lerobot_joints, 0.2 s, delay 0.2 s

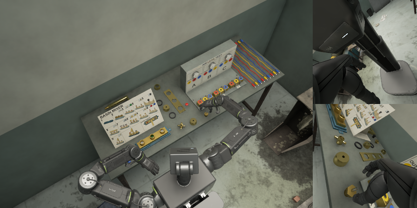R joints 48 85 -70 82 124 -42 -59, 457 -495 83, 0 0 -100, 82 57 0, 54, tips 13 6 104, 20 73 105, 5 73 105, -8 34 56, -18 33 50. L joints 116 44 -118 133 136 -62 -86, 263 99 220, 1 0 -100, 89 45 1, 78, tips 12 7 104, 18 -82 106, 4 -85 105, -10 -85 102, -24 -85 87. Torso joints 789. Base. Camera -189 192 1692, 48 -22 -85, -53 -85 -8
{"right_j1.pos": 48.0, "right_j2.pos": 85.3, "right_j3.pos": -70.2, "right_j4.pos": 82.1, "right_j5.pos": 124.1, "right_j6.pos": -42.4, "right_j7.pos": -59.3, "right_grip.pos": 68, "right_thumb_x.pos": 12.7, "right_thumb_y.pos": 5.8, "right_thumb_z.pos": 104.5, "right_index_x.pos": 20.0, "right_index_y.pos": 73.0, "right_index_z.pos": 105.1, "right_middle_x.pos": 4.9, "right_middle_y.pos": 72.9, "right_middle_z.pos": 105.0, "right_ring_x.pos": -8.2, "right_ring_y.pos": 33.8, "right_ring_z.pos": 55.5, "right_little_x.pos": -17.5, "right_little_y.pos": 33.1, "right_little_z.pos": 50.1, "left_j1.pos": 116.0, "left_j2.pos": 43.9, "left_j3.pos": -118.4, "left_j4.pos": 133.3, "left_j5.pos": 136.2, "left_j6.pos": -61.9, "left_j7.pos": -85.9, "left_grip.pos": 96, "left_thumb_x.pos": 12.3, "left_thumb_y.pos": 6.8, "left_thumb_z.pos": 104.1, "left_index_x.pos": 17.6, "left_index_y.pos": -81.6, "left_index_z.pos": 106.5, "left_middle_x.pos": 3.7, "left_middle_y.pos": -85.3, "left_middle_z.pos": 105.2, "left_ring_x.pos": -10.2, "left_ring_y.pos": -85.4, "left_ring_z.pos": 102.3, "left_little_x.pos": -23.5, "left_little_y.pos": -84.7, "left_little_z.pos": 87.5, "t1.pos": 789.2, "forward.pos": 0.0, "left.pos": 0.0, "turn_left.pos": 0.0}

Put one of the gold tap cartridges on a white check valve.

{"right_j1.pos": 44.8, "right_j2.pos": 83.0, "right_j3.pos": -71.1, "right_j4.pos": 78.6, "right_j5.pos": 127.7, "right_j6.pos": -40.2, "right_j7.pos": -65.5, "right_grip.pos": 52, "right_thumb_x.pos": 12.7, "right_thumb_y.pos": 12.4, "right_thumb_z.pos": 104.5, "right_index_x.pos": 20.0, "right_index_y.pos": 66.0, "right_index_z.pos": 105.1, "right_middle_x.pos": 4.9, "right_middle_y.pos": 66.0, "right_middle_z.pos": 105.0, "right_ring_x.pos": -8.3, "right_ring_y.pos": 34.3, "right_ring_z.pos": 55.1, "right_little_x.pos": -17.3, "right_little_y.pos": 33.1, "right_little_z.pos": 50.1, "left_j1.pos": 116.0, "left_j2.pos": 43.9, "left_j3.pos": -118.4, "left_j4.pos": 133.3, "left_j5.pos": 136.2, "left_j6.pos": -61.9, "left_j7.pos": -85.9, "left_grip.pos": 96, "left_thumb_x.pos": 12.2, "left_thumb_y.pos": 6.7, "left_thumb_z.pos": 104.1, "left_index_x.pos": 18.0, "left_index_y.pos": -85.1, "left_index_z.pos": 105.3, "left_middle_x.pos": 3.7, "left_middle_y.pos": -85.1, "left_middle_z.pos": 105.2, "left_ring_x.pos": -10.3, "left_ring_y.pos": -85.2, "left_ring_z.pos": 102.3, "left_little_x.pos": -23.5, "left_little_y.pos": -85.0, "left_little_z.pos": 87.9, "t1.pos": 789.2, "forward.pos": 0.0, "left.pos": 0.0, "turn_left.pos": 0.0}
